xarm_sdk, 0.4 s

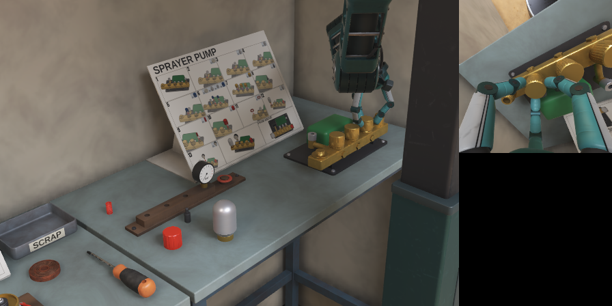R 313 -338 84, 0 0 -100, 81 59 0, 36, tips 0 -27 151, 23 13 152, -22 13 152. Base. Camera -556 896 707, 68 -59 -44, -67 -74 -3
arm.set_servo_cartesian([312.9, -337.8, 84.2, 179.9, -0.1, 126.1])
arm.set_gripper_position(209)
arm.move_thumb(0.0, -27.1, 151.4)
arm.move_index(22.9, 13.2, 152.3)
arm.move_middle(-22.4, 12.9, 152.0)
base.move(0.0, 0.0, 0.0)

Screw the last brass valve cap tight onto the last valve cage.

arm.set_servo_cartesian([311.6, -336.6, 84.2, 179.7, -0.1, 175.2])
arm.set_gripper_position(214)
arm.move_thumb(0.0, -28.3, 151.4)
arm.move_index(22.3, 13.3, 151.9)
arm.move_middle(-23.1, 13.8, 151.9)
base.move(-0.1, 0.0, 0.0)
